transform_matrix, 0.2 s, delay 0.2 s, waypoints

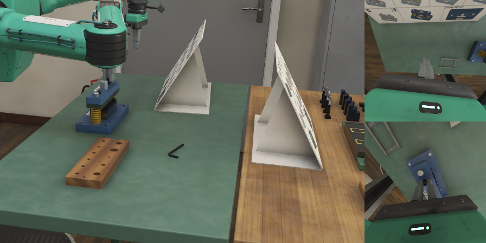R 411 -38 133, 0 0 -100, 91 -41 0, 12. L 481 264 181, 0 0 -100, -30 -96 0, 0. Base. Camera 589 -1694 582, 4 94 -34, 100 -2 5
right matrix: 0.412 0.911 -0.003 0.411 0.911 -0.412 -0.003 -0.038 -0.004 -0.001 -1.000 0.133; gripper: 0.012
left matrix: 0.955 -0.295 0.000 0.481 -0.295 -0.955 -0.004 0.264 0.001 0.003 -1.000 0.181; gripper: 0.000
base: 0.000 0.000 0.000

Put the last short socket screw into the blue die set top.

right matrix: 0.413 0.911 -0.002 0.410 0.911 -0.413 -0.003 -0.037 -0.003 -0.001 -1.000 0.126; gripper: 0.000
left matrix: 0.958 -0.287 0.003 0.482 -0.287 -0.958 -0.001 0.264 0.003 0.000 -1.000 0.182
